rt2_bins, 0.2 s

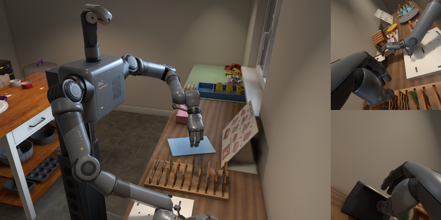R 718 -221 77, 85 12 -51, 52 -1 85, 24, tips 17 27 123, 25 67 124, 6 67 125, -14 68 121. L 510 84 242, 6 -11 -99, -51 85 -13, 16, tips 16 -31 124, 25 -63 124, 6 -63 125, -13 -40 67. Base. Camera 757 -883 891, -34 83 -44, 92 38 2

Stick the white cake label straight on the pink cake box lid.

0 135 129 128 129 126 128 190 128 128 128 128 128 128 128 128 128 128 128 128 128 128 128 128 128 128 213 128 128 128 128 128 128 128 128 128 128 128 128 128 128 128
